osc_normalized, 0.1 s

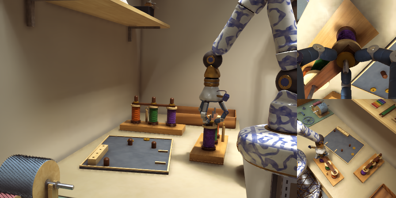R 337 -83 927, -1 0 -100, 98 20 -1, 32, tips 0 -25 133, 20 12 132, -21 11 132. Base. Camera 258 1121 1189, 27 -95 -14, -96 -27 2

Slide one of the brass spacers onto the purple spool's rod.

[0.000, 0.000, 0.000, 0.000, 0.000, 0.000, 0.45, 0.000, 0.000, 0.000, 0.006, -0.002, 0.006, -0.009, 0.007, 0.005, 0.000, 0.000, 0.000]
